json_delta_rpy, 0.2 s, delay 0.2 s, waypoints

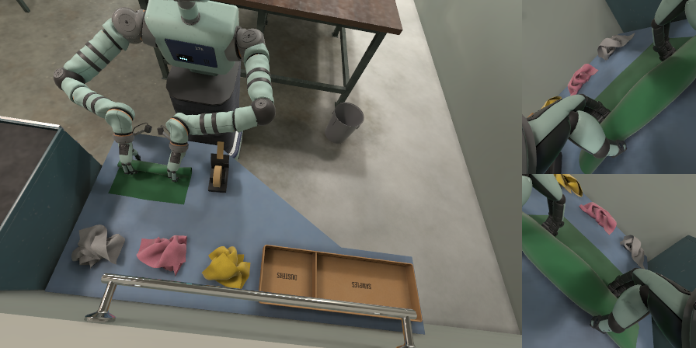R 586 -139 14, 0 7 -100, 100 0 0, 36, tips 12 12 105, 18 62 105, 4 60 106. L 586 13 13, 0 -7 -100, -100 0 0, 33, tips 13 -15 104, 18 -61 105, 3 -61 105. Base. Camera 961 297 875, -44 5 -90, -12 99 11

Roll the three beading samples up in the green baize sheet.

{"right": {"position": {"x": -0.3, "y": 0.0, "z": -1.9}, "rotation": {"roll": -0.1, "pitch": 0.3, "yaw": -0.1}, "grip": 0.22, "thumb": {"thumb_x": 1.1, "thumb_y": 19.9, "thumb_z": -3.9}, "index": {"index_x": 0.0, "index_y": -12.1, "index_z": -3.0}, "middle": {"middle_x": 0.0, "middle_y": -7.0, "middle_z": -2.5}}, "left": {"position": {"x": 0.0, "y": -0.3, "z": -1.4}, "rotation": {"roll": 0.0, "pitch": 0.2, "yaw": 0.0}, "grip": 0.23, "thumb": {"thumb_x": 1.0, "thumb_y": -18.1, "thumb_z": -3.9}, "index": {"index_x": -1.0, "index_y": 10.9, "index_z": -2.4}, "middle": {"middle_x": 0.8, "middle_y": 4.3, "middle_z": -1.5}}, "base": {"forward": -0.3, "left": -0.3, "turn_left": 0.0}}
